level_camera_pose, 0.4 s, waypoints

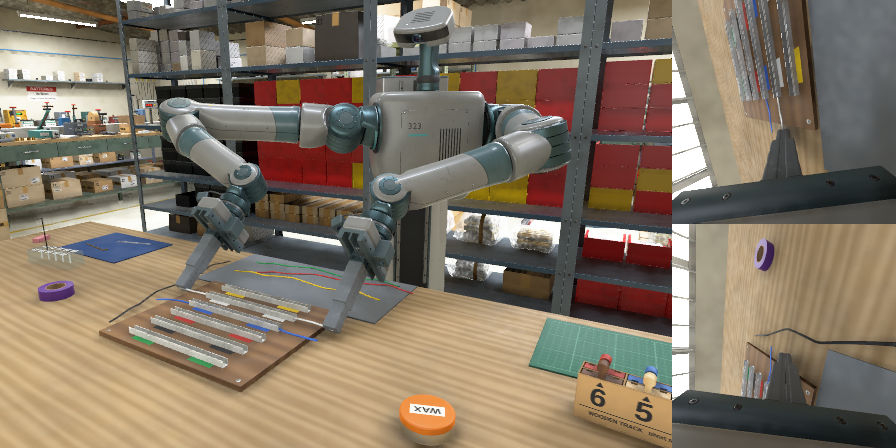R -296 333 851, -40 64 -66, 34 77 55, 0. L -8 334 676, -40 64 -65, 34 77 55, 0. Camera 350, 0 25 97, 100 1 0
R426583463460564434534577555000 L498583419460564435534577555000

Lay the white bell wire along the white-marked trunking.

R425583463460565435534576555013 L498583419460564435534576555013
